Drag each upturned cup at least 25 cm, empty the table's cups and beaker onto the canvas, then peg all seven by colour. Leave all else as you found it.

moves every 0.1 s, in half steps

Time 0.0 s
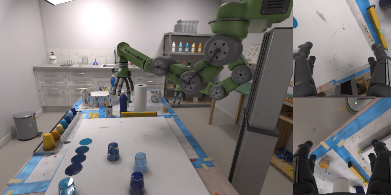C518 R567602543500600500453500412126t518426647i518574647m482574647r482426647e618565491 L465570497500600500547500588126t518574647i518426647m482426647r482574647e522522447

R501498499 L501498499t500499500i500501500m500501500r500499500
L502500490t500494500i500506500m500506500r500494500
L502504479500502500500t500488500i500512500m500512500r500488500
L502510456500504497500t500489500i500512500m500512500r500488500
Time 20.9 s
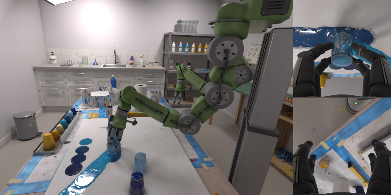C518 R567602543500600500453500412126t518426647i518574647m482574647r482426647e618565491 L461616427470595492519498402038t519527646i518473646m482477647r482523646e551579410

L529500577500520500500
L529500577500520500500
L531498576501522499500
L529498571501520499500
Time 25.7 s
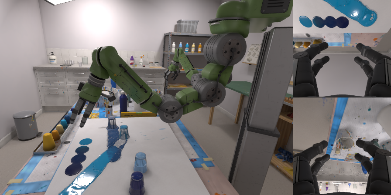C518 R556568611480591537411500453061t518461646i518539647m482539647r482462647e598554531 L438568391458591496510500400061t518539646i518461647m482461647r482539647e524559399

hold
R504498499
hold
hold
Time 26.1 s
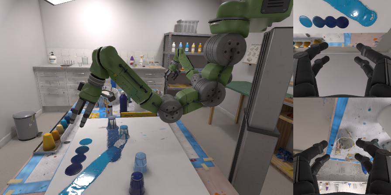C518 R556568611480591537411500453061t518461646i518539647m482539647r482462647e598554530 L438568391458591496510500400061t518539646i518461647m482461647r482539647e524559399

hold
R501498499 B501498500
B503491499
B506481498
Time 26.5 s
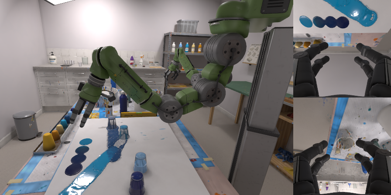C518 R556568611480590538411500454061t518461646i518539647m482539647r482462647e598554532 L437568391458591496510501400061t518539646i518461647m482461647r482539647e524559400

B509470497
B512460496
B515452495
B518445495
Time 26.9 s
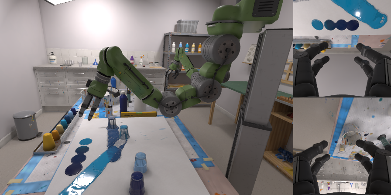C518 R561568628481591538411500455061t518461646i518539647m482539647r482462647e602554548 L440568409458591497509500400061t518539646i518461647m482461647r482539647e527559417

B519440495
B520437494
B520435494
B521434493
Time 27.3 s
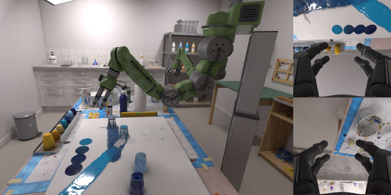C518 R569568655481591538410500456061t518461646i518539647m482539647r482462647e609554574 L445568439458591497507500400061t518539646i518461647m482461647r482539647e532559444

B520435494
B519438494
B517443495
B516449495
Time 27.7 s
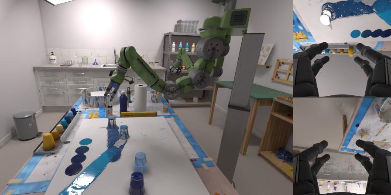C518 R579568683482591538409500457061t518461646i518539647m482539647r482462647e617554601 L450568469458591498505500400061t518539646i518461647m482461647r482539647e537559472

B514458496
B511467497
B507476498
B504486498
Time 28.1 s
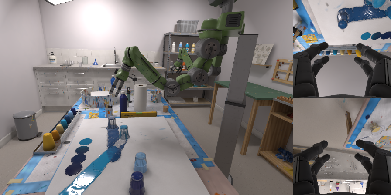C518 R584568699482591538409500458061t518461646i518539647m482539647r482461647e621554615 L453568485458591498504500400061t518539646i518461647m482461647r482539647e540559488

hold
hold
hold
hold
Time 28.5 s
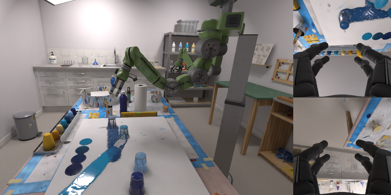C518 R584568699482591539409500458061t518461646i518539647m482539647r482461647e622554617 L454568486458591499504500400061t518539646i518461647m482461647r482539647e541559490

hold
hold
hold
hold
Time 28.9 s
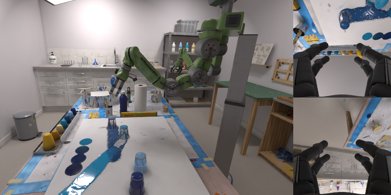C518 R584568700482591538409500459061t518461646i518539647m482539647r482461647e622554617 L454568487458591498504500400061t518539646i518461647m482461647r482539647e541559490

hold
hold
hold
R501490499e499490501 L501490499e499490501
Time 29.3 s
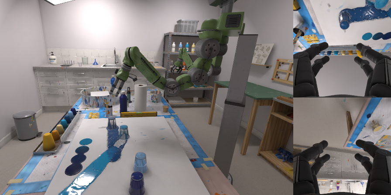C518 R584568699482591539409500459061t518461646i518539647m482539647r482461647e622554617 L454568486458591498504500400061t518539646i518461647m482461647r482539647e541559490

R503474500e499474501 L503474500e499474501
R503458500e499460501 L503456500e499460501
R501452499e499454501 L503450500e497454500
R501454499e499454501 L501452499e499454501
